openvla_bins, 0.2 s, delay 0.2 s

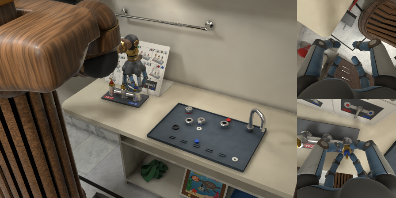R -72 -65 1906, 7 84 54, 44 46 -77, 38, tips 0 -29 179, 28 -1 178, 0 29 179, -28 -1 179. L -482 -107 1683, 6 84 54, 77 30 -56, 60, tips 0 40 179, 39 0 179, 0 -40 179, -40 0 179. Base. Camera 1067, -6 -84 -54

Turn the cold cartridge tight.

128 128 128 123 66 86 49 128 128 128 129 129 128 128 128 128 128 128 128 128 128 128 128 128 128 78 128 128 128 128 128 128 128 128 128 128 128 128 128 128 128
